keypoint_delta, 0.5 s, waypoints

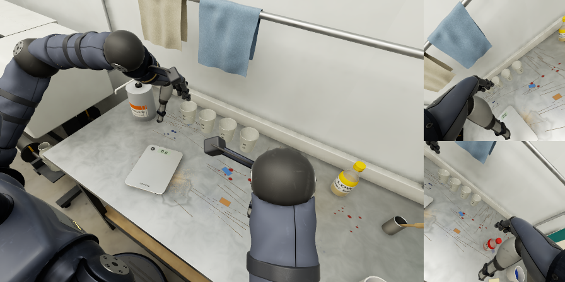R 126 414 246, -3 100 1, 51 0 86, 96, tips 15 -12 123, 21 106 124, 4 106 125, -13 107 122, -28 104 102. L -88 398 494, 0 100 0, -53 0 -85, 96, tips 15 12 123, 21 -106 124, 4 -106 125, -13 -107 122, -28 -104 102. Camera 781, 3 73 68, 100 -4 0

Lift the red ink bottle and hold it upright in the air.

R658587528429481541398467556 L501501500501499500501499500
